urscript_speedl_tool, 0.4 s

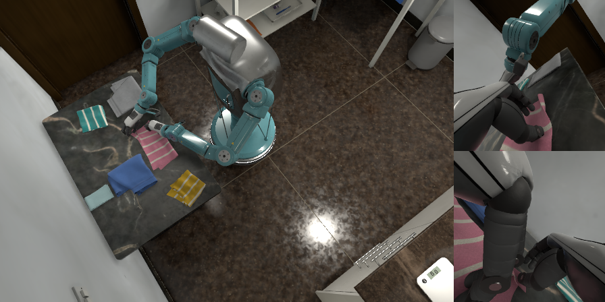R -559 1636 761, -29 92 -27, -66 -40 -63, 19, tips 15 30 124, 21 65 126, 4 64 125. L -433 1634 771, -32 93 15, 85 36 -39, 33, tips 16 -21 125, 21 -69 126, 4 -69 125. Base. Camera 2409, -3 93 37, 100 3 0

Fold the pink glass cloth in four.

speedl(in_tool([0.000, 0.000, 0.000, 0.00, 0.00, 0.00]), a=5) # right
rq_move(192) # right
set_thumb([0.002, -0.004, 0.001]) # right
set_index([0.000, 0.000, 0.000]) # right
set_middle([0.000, 0.000, 0.000]) # right
speedl(in_tool([-0.047, 0.013, -0.018, 0.14, -0.15, -0.32]), a=5) # left
rq_move(157) # left
set_thumb([-0.002, -0.017, -0.001]) # left
set_index([0.000, 0.000, 0.000]) # left
set_middle([0.000, 0.000, 0.000]) # left
set_base([0.000, 0.000, 0.000])
